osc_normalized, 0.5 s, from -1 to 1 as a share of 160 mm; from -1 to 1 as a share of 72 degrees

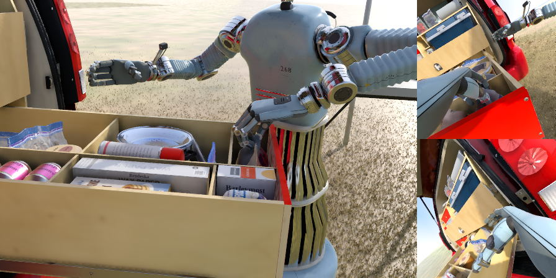R 492 -338 253, 63 77 -10, 78 -62 11, 108, tips 16 23 126, 25 155 127, 7 155 127, -11 156 122, -28 156 103. L 438 124 153, -10 -17 -98, -57 82 -9, 0, tips 15 -78 126, 25 -93 127, 7 -92 128, -11 -91 123, -28 -93 106. Camera 1265 643 491, -74 -59 -33, -64 77 5

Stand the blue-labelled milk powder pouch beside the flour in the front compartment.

[0.002, 0.005, 0.000, 0.000, 0.000, 0.000, -1.00, 0.000, 0.000, 0.000, 0.000, 0.000, 0.000, 0.000, 0.000, 0.000, 0.000, 0.000, 0.000, 0.000, 0.000, 0.000, -0.003, 0.010, 0.079, 0.000, 0.000, 0.000, -1.00, 0.003, 0.354, 0.001, 0.004, -0.364, 0.008, -0.005, -0.408, -0.020, 0.000, -0.392, -0.017, -0.009, -0.359, -0.030]
